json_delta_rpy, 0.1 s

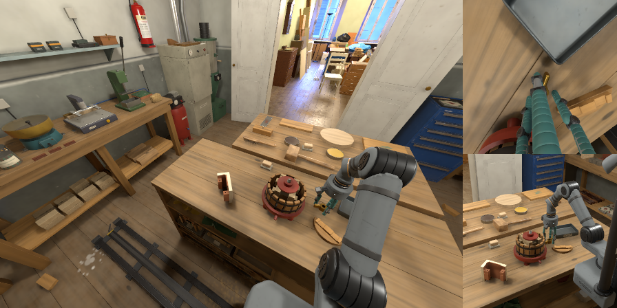R 620 -6 21, 0 0 -100, -22 -98 0, 56. Base. Camera 14 209 761, 66 36 -66, 48 -88 0

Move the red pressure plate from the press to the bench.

{"arm": {"position": {"x": -0.1, "y": -0.1, "z": 1.5}, "grip": 0.45}}
